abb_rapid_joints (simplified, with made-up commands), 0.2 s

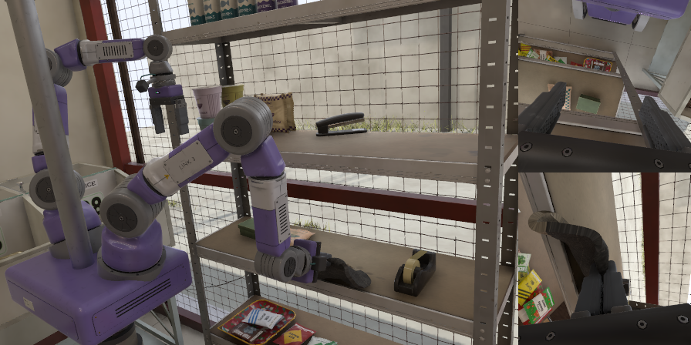R joints 62 35 -6 128 112 63 -94, 361 -444 841, 92 4 -40, 40 3 92, 7. L joints -45 12 2 96 -14 88 50, 297 -11 1178, 0 0 -100, 0 100 0, 94. Torso joints 187. Camera -467 -963 1345, 74 62 -26, 62 -78 -11
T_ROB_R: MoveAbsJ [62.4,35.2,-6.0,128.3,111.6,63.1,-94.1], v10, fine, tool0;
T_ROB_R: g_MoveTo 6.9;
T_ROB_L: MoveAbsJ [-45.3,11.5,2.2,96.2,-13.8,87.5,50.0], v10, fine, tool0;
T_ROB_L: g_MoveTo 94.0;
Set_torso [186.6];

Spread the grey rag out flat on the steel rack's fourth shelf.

T_ROB_R: MoveAbsJ [61.1,22.7,-8.9,129.0,98.7,55.4,-80.4], v300, fine, tool0;
T_ROB_R: g_MoveTo 0.0;
T_ROB_L: MoveAbsJ [-45.3,11.4,2.2,96.2,-13.8,87.5,50.0], v10, fine, tool0;
